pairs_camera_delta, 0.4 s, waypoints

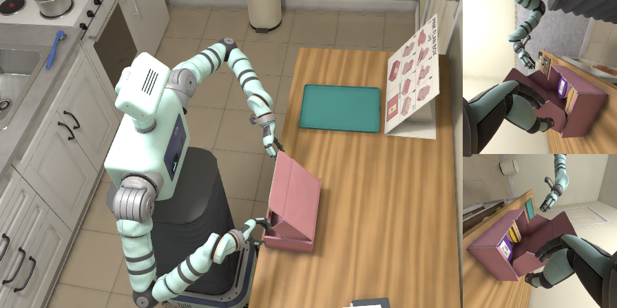R 107 260 1549, 73 41 55, 30 -91 28, 34, tips 12 16 105, 18 63 105, 4 63 105. L 176 1 1731, 63 69 36, 29 -64 71, 29, tips 13 -19 104, 18 -60 106, 3 -60 105. Base. Camera 2454, -13 -57 -81

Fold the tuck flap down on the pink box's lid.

R: position x=-17 y=-21 z=-40 rotation rx=+15.9 ry=-6.7 rz=-4.7 grip=+6 thumb thumb_x=+0 thumb_y=-4 thumb_z=+0 index index_x=+0 index_y=+3 index_z=+0 middle middle_x=+0 middle_y=+3 middle_z=+0 | L: position x=+3 y=-20 z=+6 rotation rx=+8.2 ry=-22.0 rz=+10.1 grip=+7 thumb thumb_x=+0 thumb_y=+4 thumb_z=+0 index index_x=+0 index_y=-2 index_z=+0 middle middle_x=+0 middle_y=-4 middle_z=+0 | base forward=+0 left=+0 turn_left=+0.0
